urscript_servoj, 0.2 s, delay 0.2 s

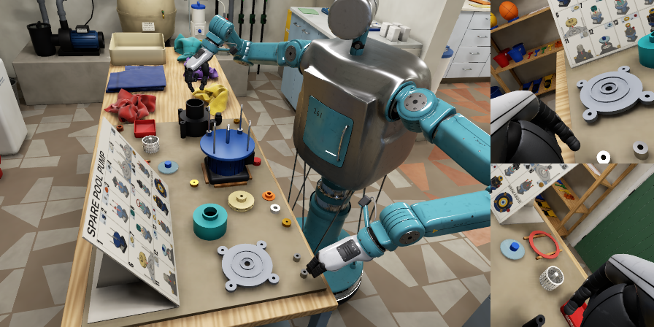R joints 19 71 19 130 70 -93 32, 427 -389 214, -1 0 -100, 100 0 -1, 10, tips 15 29 124, 16 65 125, 6 43 74. L joints 53 83 -57 110 84 -38 26, 490 353 74, -3 -34 -94, -100 8 0, 12, tips 16 -27 123, 16 -65 124, 6 -44 74. Torso joints 245. Base. Camera 954 649 735, -48 -65 -59, -83 55 7
servoj([0.3274, 1.2387, 0.3274, 2.2749, 1.2229, -1.6203, 0.5640]) # right
rq_move(229) # right
set_thumb([0.015, 0.029, 0.124]) # right
set_index([0.016, 0.065, 0.125]) # right
set_middle([0.006, 0.043, 0.074]) # right
servoj([0.9333, 1.4571, -0.9944, 1.9232, 1.4689, -0.6555, 0.4568]) # left
rq_move(223) # left
set_thumb([0.016, -0.027, 0.123]) # left
set_index([0.016, -0.065, 0.124]) # left
set_middle([0.006, -0.044, 0.074]) # left
set_torso([0.245])
set_base([0.000, 0.000, 0.0000])

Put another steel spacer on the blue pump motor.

servoj([0.3278, 1.2378, 0.3251, 2.2756, 1.2217, -1.6195, 0.5652]) # right
servoj([0.9340, 1.4512, -0.9946, 1.9206, 1.4621, -0.6571, 0.4609]) # left
rq_move(218) # left
set_thumb([0.015, -0.026, 0.125]) # left
set_index([0.015, -0.067, 0.126]) # left
set_middle([0.006, -0.044, 0.073]) # left
set_base([0.000, 0.000, -0.0001])
